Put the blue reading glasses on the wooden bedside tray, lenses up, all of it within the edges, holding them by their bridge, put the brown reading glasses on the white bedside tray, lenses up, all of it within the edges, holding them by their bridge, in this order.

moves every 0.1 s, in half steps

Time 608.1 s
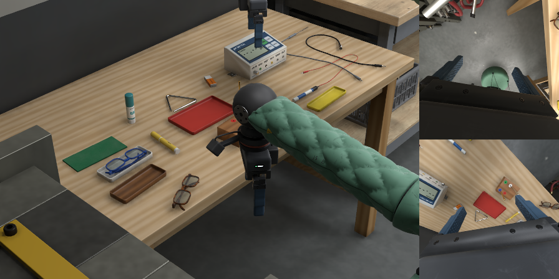C534 R528706683500600500510500401110e602670784 L520721525500600500490500599110e618683446

R502498500 L502498500
R496498496500502500500
R489502489498506500495
R474508477496514498500
R457514466494524497486
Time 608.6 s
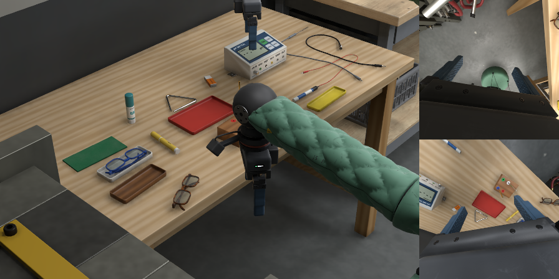C534 R524707679501600498502498400096e600670782 L520721525500600500490500599110e618683446

R442518456492534497500
R436520452490542495492e443504448
R431522447488550495500e441504444
R431522447488554495491e443510444
R433520448488554495500e447514447
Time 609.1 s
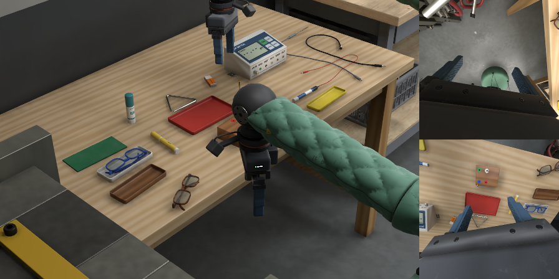C534 R505714666504599488460490409079e587671770 L520722525500600500490500599110e618683446

R430520449486554495492e449512445
R429522447486556495500
R427522447486556497491
R429520447486556497500
R428522449486556495491
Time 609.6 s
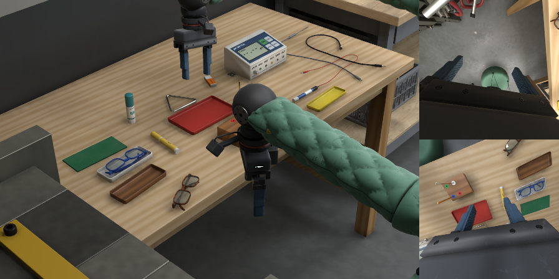C534 R488720653500597476423485438062e576674757 L520722525500600500490500599110e618683446

R428526449488556495500
R430528451488556495492e458514438
R430532451486556495500
R430532453486556497491
R432540454486556497500
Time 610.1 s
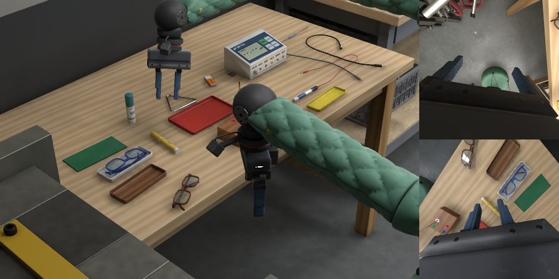C534 R466730638490594466401487492036e567677744 L520722525500600500490500599110e618683446

R436542458486554497492
R437546460486556495500
R437548462488556495500
R439554462488554497500
R443556465488552497500
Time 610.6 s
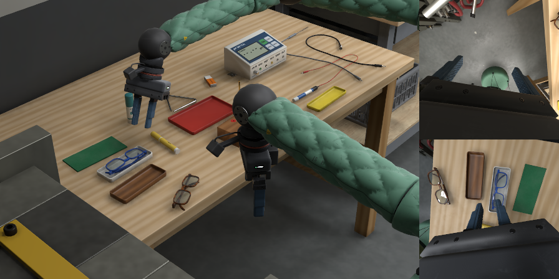C534 R449744627478591464409494542028e559684730 L520722525500600500490500599110e618683446

R449554469490544497500e474532431
R454552472492538497497
R466538479494526499500
R477524488496516500500
R488512497498510500500
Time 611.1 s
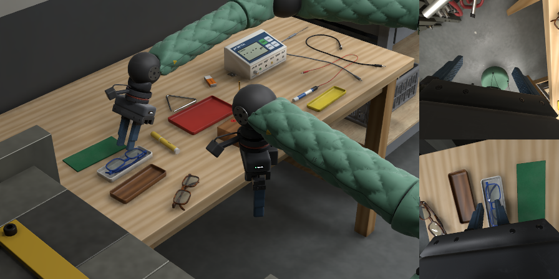C534 R438756621471589466423500564025e555689718 L520722525500600500490500599110e618684446

hold
hold
L502496502
hold
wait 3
R504496502
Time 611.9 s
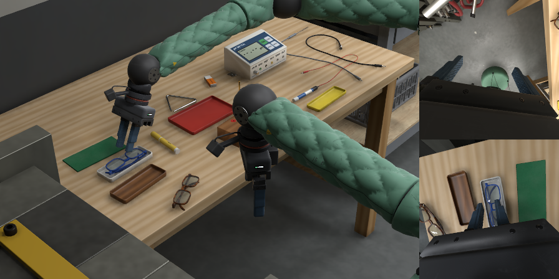C534 R438756620471589466424500565025e555689717 L520722525500600500490500599110e618684446

R506494505
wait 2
R502496502
hold
R502500502
R502512502
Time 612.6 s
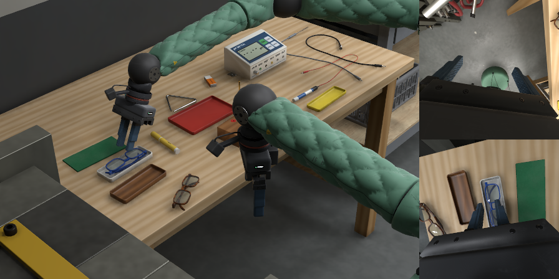C534 R438756621471589466424500565025e555689718 L520722525500600500490500599110e618684446

R500524502
R500536502
R500538502
R500530502500498502500
R502518502
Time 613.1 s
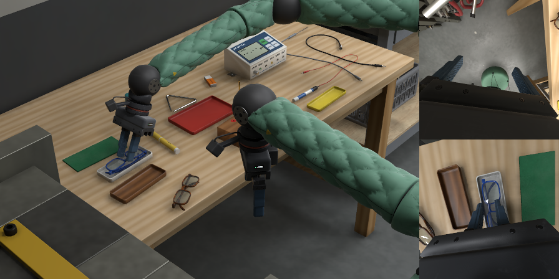C534 R438765621471589466424500565025e554694717 L520722525500600500490500599110e618684446

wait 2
R502500502
hold
R502500502
R502504500
R502506500500498500500
hold
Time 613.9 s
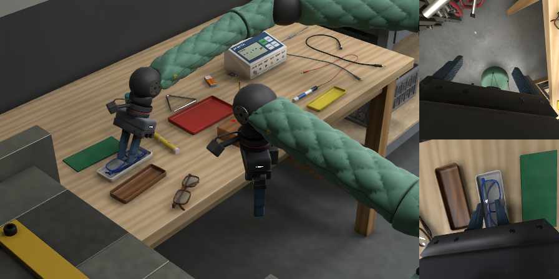C534 R438766621470589465423499564025e554695717 L520721525500600500490500599110e618684446

hold
R500508500500498498500
R500512500
hold
R502512500
